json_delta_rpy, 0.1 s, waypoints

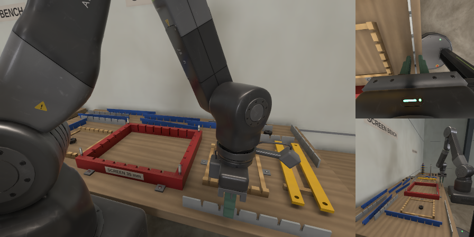R 232 -292 34, 0 0 -100, -100 0 0, 20. Base. Camera -61 -279 345, 88 30 -36, 31 -95 -2

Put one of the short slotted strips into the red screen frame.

{"arm": {"position": {"x": 0.0, "y": 0.2, "z": -10.7}, "rotation": {"roll": -0.1, "pitch": -0.1, "yaw": 0.3}}, "base": {"forward": 0.5, "left": 0.3, "turn_left": 0.0}}
